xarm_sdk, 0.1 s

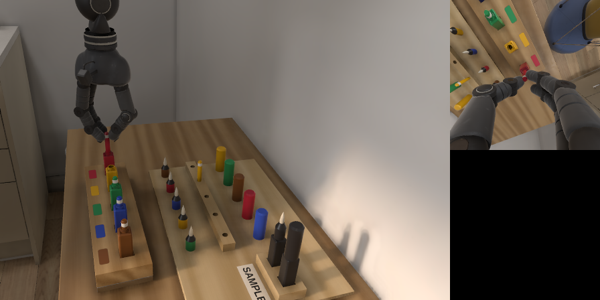R 562 119 142, -1 0 -100, -95 32 1, 7, tips 0 -13 177, 15 10 178, -15 23 178. Camera 718 -651 517, 11 87 -47, 99 -9 6
arm.set_servo_cartesian([562.2, 119.2, 141.9, 179.7, 0.1, -108.9])
arm.set_gripper_position(38)
arm.move_thumb(0.0, -12.7, 176.5)
arm.move_index(15.2, 10.4, 177.9)
arm.move_middle(-15.2, 22.6, 178.2)

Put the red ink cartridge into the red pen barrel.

arm.set_servo_cartesian([562.4, 119.3, 118.9, 179.7, 0.1, -108.9])
arm.set_gripper_position(0)
arm.move_thumb(0.0, -8.5, 174.9)
arm.move_index(15.2, 3.0, 174.6)
arm.move_middle(-15.2, 23.1, 178.3)
